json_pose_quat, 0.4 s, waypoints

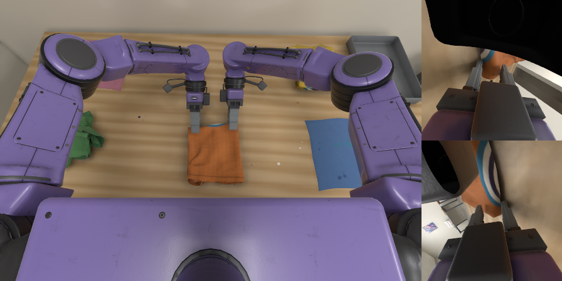R 419 -75 33, -71 1 -71, 71 -1 -71, 41. L 407 51 33, -71 1 -71, -71 1 71, 41. Base. Head 0 68. Camera 107 0 653, 37 0 -93, 0 -100 0
{"right": {"position": [0.419, -0.075, 0.033], "rotation": [0.273, -0.657, -0.649, 0.269], "gripper": 0.041}, "left": {"position": [0.407, 0.051, 0.033], "rotation": [0.268, 0.648, -0.658, -0.274], "gripper": 0.041}, "base": [0.000, 0.000, 0.000], "head": [0.000, 1.188]}

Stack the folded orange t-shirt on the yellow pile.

{"right": {"position": [0.425, -0.075, 0.027], "rotation": [0.272, -0.659, -0.648, 0.268], "gripper": 0.031}, "left": {"position": [0.413, 0.051, 0.027], "rotation": [0.266, 0.649, -0.659, -0.272], "gripper": 0.031}, "base": [0.001, 0.000, 0.000]}
